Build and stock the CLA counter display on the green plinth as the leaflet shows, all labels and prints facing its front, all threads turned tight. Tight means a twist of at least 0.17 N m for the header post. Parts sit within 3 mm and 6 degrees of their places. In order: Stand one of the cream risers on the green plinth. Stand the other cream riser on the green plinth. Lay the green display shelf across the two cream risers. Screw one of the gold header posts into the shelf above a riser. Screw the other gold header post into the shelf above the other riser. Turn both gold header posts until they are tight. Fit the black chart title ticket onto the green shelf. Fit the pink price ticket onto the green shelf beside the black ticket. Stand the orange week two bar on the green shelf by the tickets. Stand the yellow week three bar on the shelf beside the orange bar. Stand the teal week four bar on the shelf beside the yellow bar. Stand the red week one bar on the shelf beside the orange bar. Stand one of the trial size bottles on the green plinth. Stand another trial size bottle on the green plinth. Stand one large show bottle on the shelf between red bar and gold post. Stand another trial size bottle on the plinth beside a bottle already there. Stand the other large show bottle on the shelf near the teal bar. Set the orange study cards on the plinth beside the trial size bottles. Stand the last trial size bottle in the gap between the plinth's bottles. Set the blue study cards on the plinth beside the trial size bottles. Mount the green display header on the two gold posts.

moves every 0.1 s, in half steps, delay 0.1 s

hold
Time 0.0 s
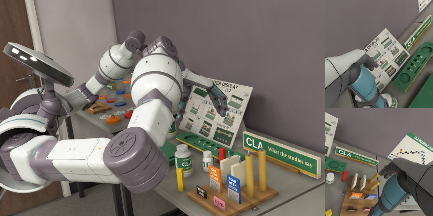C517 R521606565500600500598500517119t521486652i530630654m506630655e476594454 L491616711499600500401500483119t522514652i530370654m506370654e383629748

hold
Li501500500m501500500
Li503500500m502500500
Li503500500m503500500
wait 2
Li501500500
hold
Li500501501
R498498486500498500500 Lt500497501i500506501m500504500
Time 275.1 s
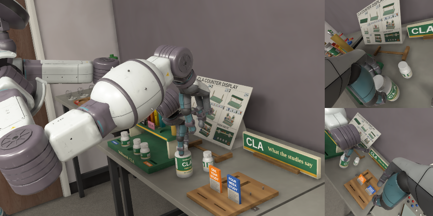C517 R516605536500600500562500579015t522534653i523583655m509554593e420582442 L503658618499600500486500401057t521481653i533404654m509404654e428585677

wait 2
Lt501496500i500502500m500502500
Lt501494500i500504500m500504500
Li500504500m500504500
Lt500496500i500504500m500504500
Lt500497500i500504500m500504500
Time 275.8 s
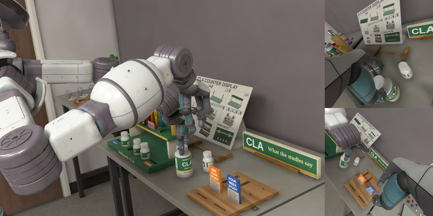C517 R516605536500600500562500579015t522534653i523583655m509554593e420582442 L503658618499600500486500401048t522475653i533408654m509408654e428585678

Lt500497500i500504500m500504500
Lt500497500i500504500m500504500
Lt500497500i500504500m500504500
Lt500502500i500504500m500504500
Lt500501500i500499500m500499500
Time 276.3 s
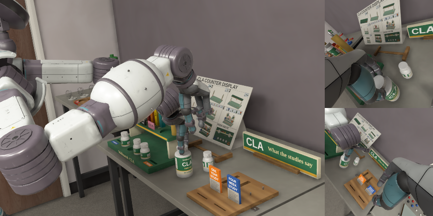C517 R516605536500600500562500579015t522534653i523583655m509554593e420582442 L503658618499600500486500401039t522473653i533414654m509414654e428585678

Lt500491498i500502499m500503499
Lt501479496i499508498m500508497
Lt502471492i499513497m500513495
Li499513497
L500490500i498514497m499514496e502488502
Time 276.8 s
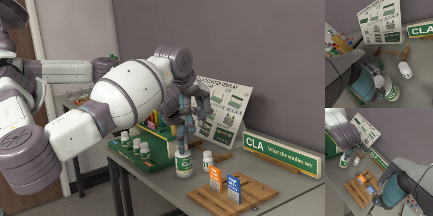C517 R516605536500600500562500579015t522534653i523583655m509554593e420582442 L503658618499600500486500401035t522469652i534414654m509414654e428585678

L500466500i498514497e503474504
L500436500e503462506
L500406500m500514495e503450508
L500390500e503442506
L500384500e501434508
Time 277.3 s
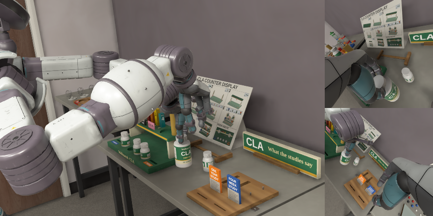C517 R516605536500600500562500579015t522534653i523583655m509554593e420582442 L503641618500600500486500401035t522470653i534415654m509414654e429575679

L500382504500502500500e499418508
L497382508500506500500e492388513
L497382512500512500500e486372514
L494382517500516502500e478372517
L491384525500522502500e468390530
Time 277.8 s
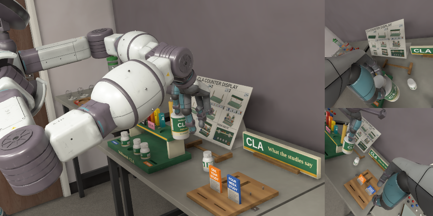C517 R516605536500600500562500579015t522534653i523583655m509554593e420582442 L502611620500600500479500402035t522470653i534415654m509414654e426548683

L488386533500532502500e460412547
L486392545500540500500e448416562
L483398556500552500500e435428583
L477404570500564500500e418446607
L472422583498576502500e406474625
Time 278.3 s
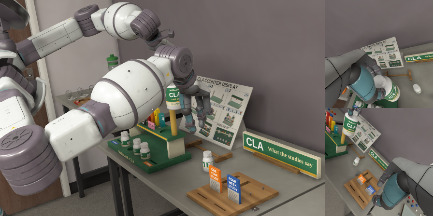C517 R516605535500600500562500579015t522534653i523583655m509554593e420582442 L498584632500600501442500418035t522470653i534415654m509414654e412528700

L470438593498586500500e390500641
L469458601498592500500e381528644
L467480603498594500500e381550634
L470498597498590500500
L476518582498576500500
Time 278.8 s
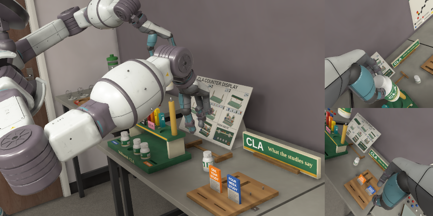C517 R516605536500600500562500579015t522534653i523583655m509554593e420582442 L491575656500600501401500484035t522470653i534415654m509414654e384534733

L485544555498552500500
L492572529498530502500t503473493
L499598510e487560521
L502614502e494554513
L500620500e497558512
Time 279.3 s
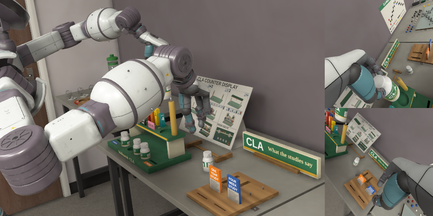C517 R516605536500600500562500579015t522534653i523583655m509554593e420582442 L488594664500600501400500510035t522470653i534415654m509414654e376550742

L500616502e497560510
L500614502e499560506
L500600500e500550504
L498584498e500544502
L500556498e498530504
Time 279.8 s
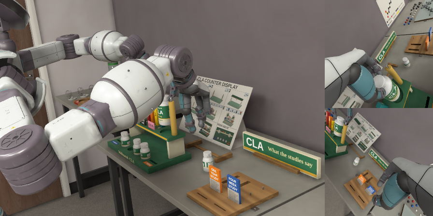C517 R516605536500600500562500579015t522534653i523583655m509554593e420582442 L488622664500600500400499510035t522470653i534415654m509414654e376564744

L500526498e498514502
Le498506502
L500496500
hold
L500500500498500500500
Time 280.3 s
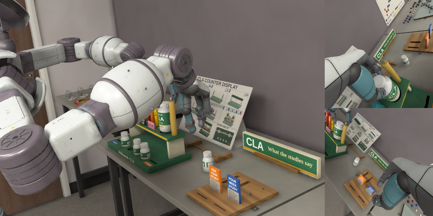C517 R516605536500600500562500579015t522534653i523583655m509554593e420582442 L488624664500600500400500509035t522470653i534415654m509414654e376566744

L500502502
L498504504498500498500
L498506502
L498508500
L500510498
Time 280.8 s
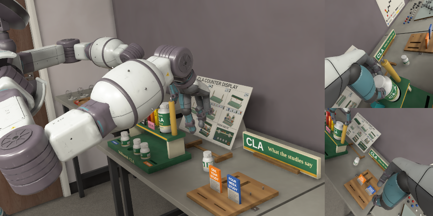C517 R516605536500600500562500579015t522534653i523583655m509554593e420582442 L488626664501600499400501509035t522470653i534415654m509414654e375568744

L500510498
L500506500
hold
hold
hold
hold
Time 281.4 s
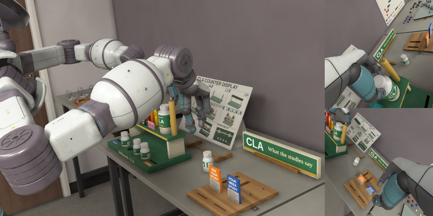C517 R516605536500600500562500579015t522534653i523583655m509554593e420582442 L488627664501600499400501509035t522470653i534415654m509414654e375568744

hold
L500506500
L502510500
L502510500
hold
L500500500
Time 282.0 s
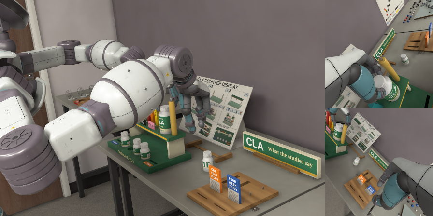C517 R516605536500600500562500579015t522534653i523583655m509554593e420582442 L488629664501600499400501509035t522470653i534415654m509415654e375569744

hold
L500500500
Rt499495501i500506501m500500505
Rt499481503i500522502m499502523
Rt500469502i506536501m498527550 Lt504473492m499514495
Rt501461497i507533498m499562553
Rt501471496i507524496m502564533
Ri506511497m502542509
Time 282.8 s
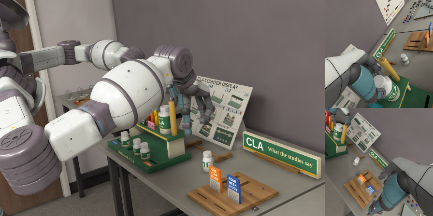C517 R516605536500600500562500579091t522497654i529620656m507597652e420582442 L488629664501600499400501510035t522470653i534415654m509415654e375569744

Rm502522500
hold
hold
R504516515500504500500t500501500i500498500m500497500 L500502500t502480495i499511497m500510496
R510536530500508500500t500504501i500495500m500493500 Lt501493499i500504499m500504499
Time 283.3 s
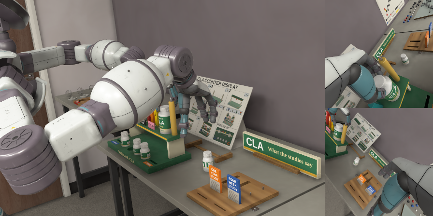C517 R516605536500600500562500579119t522487652i534628654m509630654e421582442 L488629664501600499400501510035t522470653i534415654m509415654e375569744

R516558546500512500500t500508501i500493500m500490500e521490509 Lt500501500i500499500m500499500
R521568557500514500500t500510501i500494499m500489500
R524576563500516500500t499511500m500489500 L500500500i500499500m500499500
R524580565500516498500t499510500i500495499m500489500 L500498500t500501500i500499500
R524582567502518498500t500510500i500493499m500490500 L500496500t500502500i500497500m500497500
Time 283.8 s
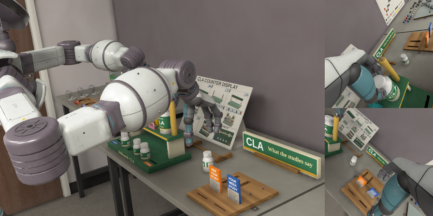C517 R522621549499600499571501571094t522500653i533616655m509613654e430575446 L488629664501600499400501509039t522472653i534412654m509413654e375569744

R524580567502518498500t500510500i500490500m500490500 L500492500t500505500i499495500m500495500
R524582565500518498500t500511500i500490500m500489500 L500476500t499504500m500495500
R522582563500516498500t500511500i500490500m500489500 L500458502i500498500m500498500e500472500
R523580561502516498500t500510500i500489500m500489500 L493436509500498500500e491458505
R521576557502514498500t500509500i500489500m500489500 L479422520500494500500e476456511
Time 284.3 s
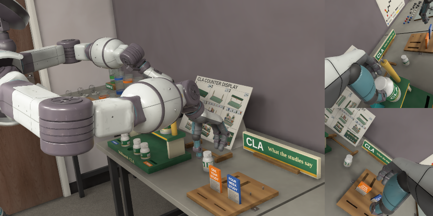C517 R529644567499600500582501558058t521518653i533599655m509594654e446567456 L488621665501600499400501509049t522476653i534408655m509408654e374564745

R515564544500512498500t500509500i500489500m500489500 L457430541500490500500e451464524
R510548533500508496500t500509500i500489500m500489500 L438448561500486502500e429474534
R504530517t500510500i500489500m500495500 L426468573500484502500e415484538
R501506508500502498500t500510500i500495500m500495500 L426468575500484500500e409488535
Rt500503500i500495500 L426474575500484502500e405488533
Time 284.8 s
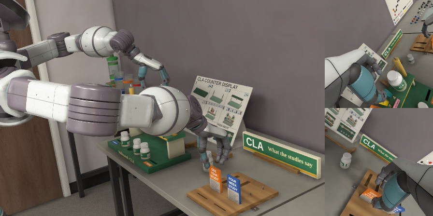C517 R532654574501600500585500553031t521531653i533583655m509582655e455564464 L475608678501600499400501499049t522476653i534408655m509408654e356558753

R500500498t500504500m500498500 L426478575500484502500e406490527
Rt500502499m500499499 L426482575500484502500e402494524
Rt501509498i500496499m500496499 L426486577500484502500e401496520
Rt500502500i500499500m500501500 L426488577500482502500
Rt500502500i500498500m500499500 L426486577502482502500
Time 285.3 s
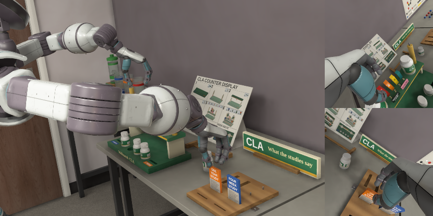C517 R532654574501600500585500552018t522539652i533578654m509577654e455564464 L456604697501600499401501484049t522477653i534408655m509408654e331557759

Rt499498501i500501500m500502501 L426492573502484502500
L433494568502486502500e413502503
L449500554500488502500e429502501
R500500500t500499500 L465504538500492502500e454500498
L482506518e476502499
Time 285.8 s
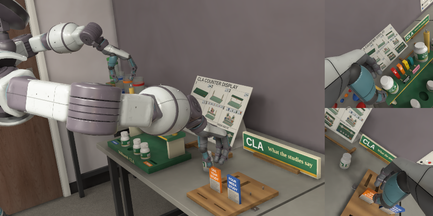C517 R531654574501600500585500552021t521537653i533579654m509579655e455564464 L440602714500600499404500472049t522477653i534408655m509408654e311558760

hold
hold
hold
R500518500e500510500
R500534500e504514502
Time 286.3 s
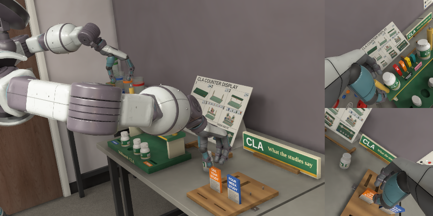C517 R532654574501600500585500552022t521536653i533579654m509579655e455565464 L438602715500600500404500471049t522476653i534408655m509408654e310559760

R500542500e505514505
R502532502e505508505
R500520502e504502502
hold
hold
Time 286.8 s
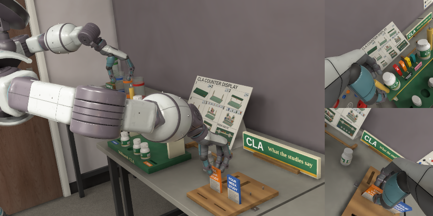C517 R532662574501600499585500552022t521536653i533579654m509579655e456567466 L438603716500600500404499471049t522476653i534408655m509408654e310559760

hold
Rt500502500i500499500m500498500
Rt500505500i500496500m500494500
hold
Rt500504500i500496500m500494500
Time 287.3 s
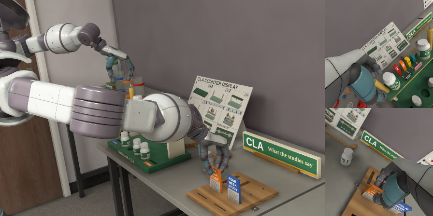C517 R531662574501600500585500552016t521540653i533576654m509575655e456567466 L438603716500600500404500471049t522476653i534408655m509408654e310559760

Rt500504500i500495500m500494500
Rt500504500m500494500
Rt500504500i500495500m500494499
Rt500499500i500495500m500500499
Ri500495500
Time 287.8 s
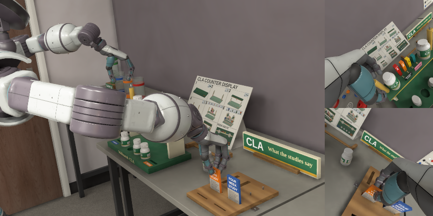C517 R531662574501600500585500552006t522543654i534570655m509569655e456567466 L438603716500600500404500471049t522476653i534408655m509408654e310559760

Rt500507498i500499499m499496498
Rt501518495i499496498m499491497
Rt502525491i498492496m499488495
R500496500t503525491i498489496m499488495
R500478500m499488494
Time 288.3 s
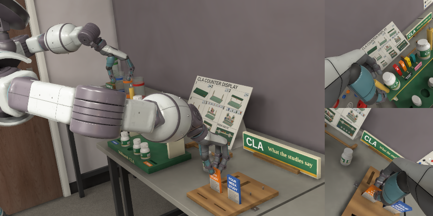C517 R531662574501600499585500552003t522545653i534569655m509568655e456567466 L438603716500600500404500471049t522476653i534408655m509408654e310559760

R496456503
R477448525t502524491
R453452551
R439464571 L500500502
R432476578e530486532
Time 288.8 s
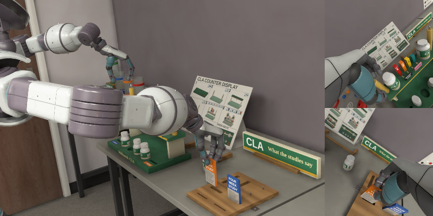C517 R525652580501600500585499552003t522545653i534569655m509568655e457566466 L438602715500600500404500471049t522477653i534408655m509408654e310559760

R427488582e539484543
R427490582e542486550
R426494579e544490554
R427494582e547486560
R425500581e550490569
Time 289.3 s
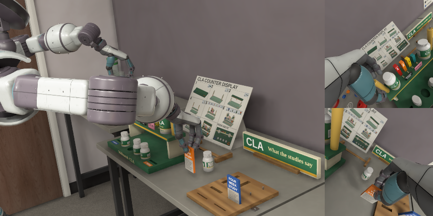C517 R507649601501600499585499552003t522545653i534569655m509568655e468562479 L438602716500600500404500471049t522476653i534408655m509408654e310558760

R427500582e551490577
R427502582e550492581
R427504582e551494593
R427504582e548496599
R428508580e545498606
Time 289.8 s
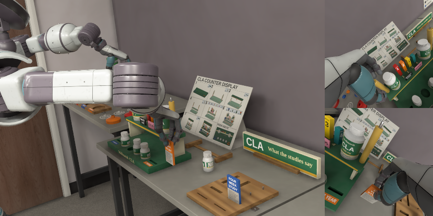C517 R489649623501600499585499552003t522545653i534569655m509568655e481561501 L438602716500600500404500471049t522476653i534408655m509408654e310559760

R430512576e539504606
R437518571e534512601
R453520553e523514577
R470524533
R486516514
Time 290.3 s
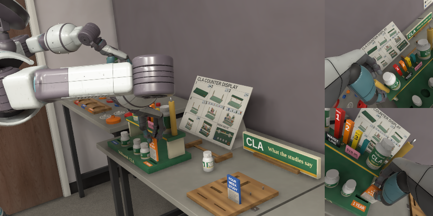C517 R473653640501600499585500552003t522545653i534569655m509568655e488563523 L438603716500600500404499471049t522477653i534408655m509408654e310558760

R496506503
hold
hold
R500504500500496498500
R502506500499492496500
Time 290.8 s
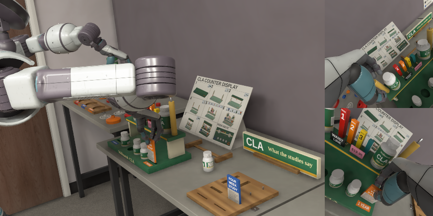C517 R472655641501600499585499552003t522545653i534569655m509568655e488564524 L438602716500600500404500471049t522477653i534408655m509408654e310558760

R502508500499494496500
R500508500
R500512500
R500512500
hold
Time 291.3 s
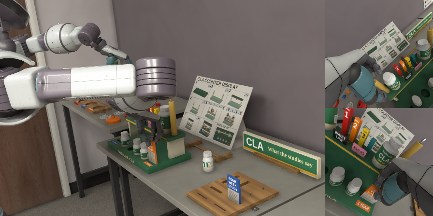C517 R473657641504600499583498555003t522545653i534569655m509568655e489565525 L438602716500600500404500471049t522477653i534408655m509408654e310559760

hold
Rt503523492m498487494
hold
hold
hold
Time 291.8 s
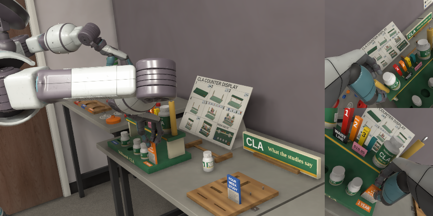C517 R473658641503600499583498555003t522544653i534569655m508567655e489565524 L438602716500600500404500471049t522476653i534408655m509408654e310559760

R500512500
R500522500
R500518500e501506504
R500506500e502496502
hold
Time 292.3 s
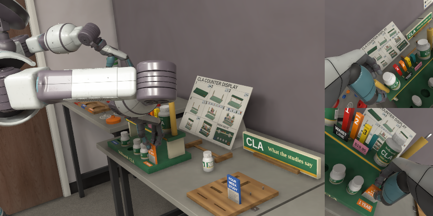C517 R473661641504600499583498555003t522544653i534569655m508567655e489567525 L438602716500600500404500471049t522476653i534408655m509408654e310559760

hold
R500504500t502518494i498492497m500490495 L484500518
Rt500506498i499497499m500497498 L467502540
Rt500499500i500501500m499500500 L446504564
R498502500m499501500 L434504576
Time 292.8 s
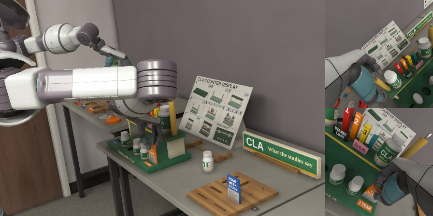C517 R473661641503600499583498555005t522543653i534569655m509568655e489567525 L434603721500600500404500471049t522476653i534408655m509408654e301560759

R500500500i500501500 L429508582500498500500e395510483
Rt500500499i500501500m500501500 L432510576
R500498500t500498500i500503500m500503500 L448514560
R500492500t500495500i500506500m500508500 L465516540
R500474500t500496500i500505500m501507500 L483512522
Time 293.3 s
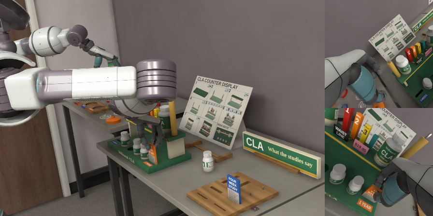C517 R472660641504600499583498555010t522541653i534572655m508571655e489567525 L418605739500600500404500471049t522477653i534408655m509408654e280563755

R502450500t500499500m501504500e497468490 L495504507
R502420500t500502500e494452485
R500398500e492440481
R500386498500498500500e489438474
R504382499e487438472
